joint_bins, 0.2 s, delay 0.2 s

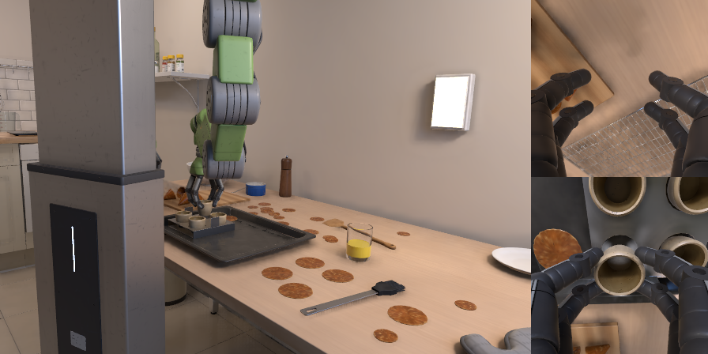R joints -44 -9 33 87 124 144 9, 346 63 70, -1 0 -100, -93 36 1, 29, tips 19 -23 146, 18 23 146, -18 23 146, -18 -23 146. L joints 31 -9 50 73 62 -150 -24, 431 404 119, 0 0 -100, -57 82 0, 56, tips 18 36 146, 18 -36 147, -18 -36 147, -18 36 147. Torso joints 727. Base. Camera -678 -685 372, 87 45 -17, 47 -88 3

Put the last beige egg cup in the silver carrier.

128 129 122 128 134 120 134 30 128 127 128 128 130 129 128 130 128 128 126 129 128 128 128 128 128 128 128 113 128 128 128 128 128 128 128 128 128 128 128 128 128 128 128 128
